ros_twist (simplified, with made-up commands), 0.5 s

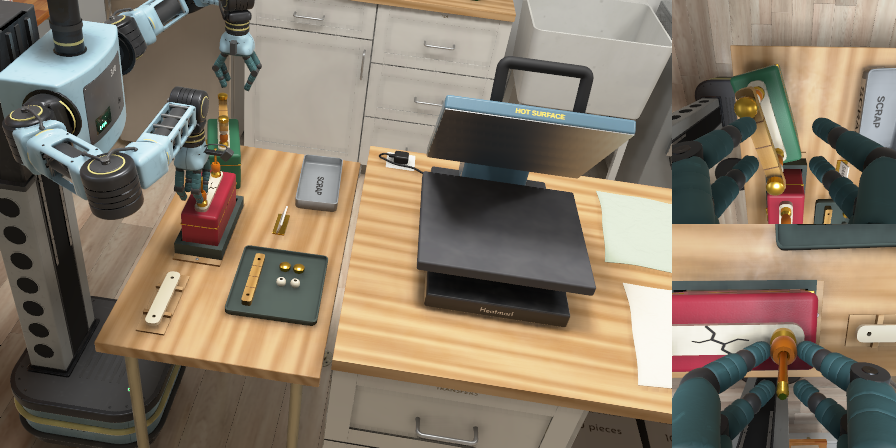R 340 -95 155, 1 0 -100, -1 -100 0, 19, tips 19 -18 132, 19 18 131, -19 16 131, -19 -16 131. L 353 269 254, 0 0 -100, 100 0 0, 44, tips 19 30 131, 19 -30 131, -19 -30 131, -19 30 131. Base. Camera 736 -1334 1090, -4 79 -61, 99 12 9

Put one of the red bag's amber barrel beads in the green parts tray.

right_twist: {linear: {x: 0.000, y: 0.000, z: 0.016}, angular: {x: -0.01, y: 0.02, z: -0.02}}
right_gripper: {position: 0.001}
right_thumb: {thumb_x: 0.000, thumb_y: 0.018, thumb_z: -0.007}
right_index: {index_x: 0.000, index_y: -0.024, index_z: -0.010}
right_middle: {middle_x: 0.000, middle_y: -0.016, middle_z: -0.008}
right_ring: {ring_x: 0.000, ring_y: 0.017, ring_z: -0.008}
left_twist: {linear: {x: 0.000, y: 0.000, z: 0.000}, angular: {x: 0.00, y: 0.00, z: 0.00}}
left_gripper: {position: 0.044}
left_thumb: {thumb_x: 0.000, thumb_y: 0.000, thumb_z: 0.000}
left_index: {index_x: 0.000, index_y: 0.000, index_z: 0.000}
left_middle: {middle_x: 0.000, middle_y: 0.000, middle_z: 0.000}
left_ring: {ring_x: 0.000, ring_y: 0.000, ring_z: 0.000}
cmd_vel: {linear: {x: 0.000, y: 0.000}, angular: {z: 0.000}}
